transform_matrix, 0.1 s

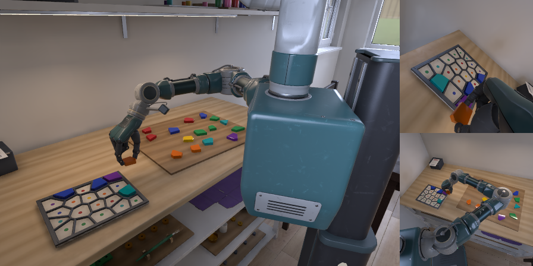R 494 -154 69, 0 1 -100, 41 91 1, 20, tips 15 22 125, 15 69 125, 7 45 63, -10 42 56, -22 42 51. Base. Camera 87 480 503, 23 -88 -42, -96 -27 2
matrix: -0.912 0.410 0.001 0.494 0.410 0.912 0.011 -0.154 0.004 0.011 -1.000 0.069; gripper: 0.020; thumb: 0.015 0.022 0.125; index: 0.015 0.069 0.125; middle: 0.007 0.045 0.063; ring: -0.010 0.042 0.056; little: -0.022 0.042 0.051
base: 0.000 0.000 0.000

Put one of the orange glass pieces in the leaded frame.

matrix: -0.986 0.168 -0.003 0.495 0.168 0.986 0.012 -0.124 0.005 0.011 -1.000 0.069; gripper: 0.005; thumb: 0.016 0.033 0.122; index: 0.016 0.057 0.123; middle: 0.007 0.045 0.062
